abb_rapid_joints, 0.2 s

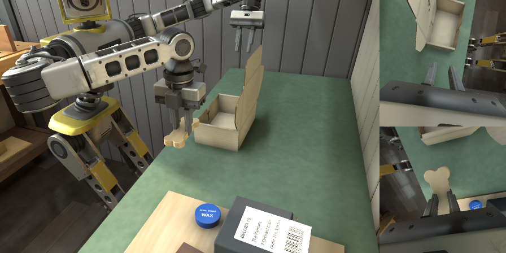R joints 103 44 -91 93 -81 97 -41, 472 -207 127, 1 -1 -100, 100 3 1, 22. L joints 107 47 -86 76 -61 94 -55, 502 218 212, 0 -42 -91, -100 0 0, 29. Torso joints 351. Base. Camera 751 -729 492, -38 77 -52, 91 42 -4
T_ROB_R: MoveAbsJ [102.9,43.6,-91.0,93.5,-80.7,97.4,-41.4], vmax, fine, tool0;
T_ROB_R: g_MoveTo 21.8;
T_ROB_L: MoveAbsJ [106.5,47.3,-86.0,76.4,-61.3,94.5,-55.0], vmax, fine, tool0;
T_ROB_L: g_MoveTo 28.8;
Set_torso [351.5];
Set_base [0.0,0.0,0.0];

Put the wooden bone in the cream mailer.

T_ROB_R: MoveAbsJ [102.3,34.9,-90.8,91.9,-79.7,96.1,-33.8], vmax, fine, tool0;
T_ROB_R: g_MoveTo 0.0;
T_ROB_L: MoveAbsJ [106.5,47.4,-86.0,76.5,-61.3,94.4,-55.0], vmax, fine, tool0;
Set_base [-0.1,0.0,0.0];
